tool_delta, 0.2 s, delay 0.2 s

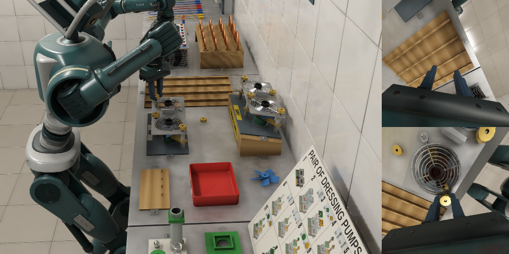R -130 842 1668, 1 100 -2, -72 0 -69, 25. L -100 765 1895, -1 100 0, -75 -1 67, 42. Base. Camera 942, 0 51 86, 100 0 0

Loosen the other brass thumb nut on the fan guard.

R499499500500500416475 L500500500 B500500500
